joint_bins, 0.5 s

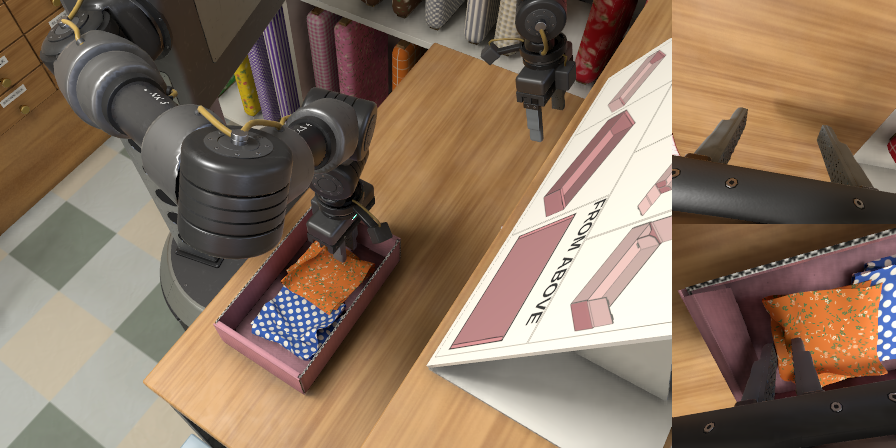R joints 107 32 -125 131 -62 -5 16, 396 -241 35, -1 -2 -100, -22 -98 2, 18. L joints 109 7 -127 83 -51 9 -24, 637 93 79, 25 -6 -97, 22 98 0, 75. Torso joints 627. Base. Camera 647 -710 887, -27 49 -83, 92 38 -8

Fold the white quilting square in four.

135 137 130 133 133 131 124 48 128 128 128 128 128 128 128 174 128 128 128 128
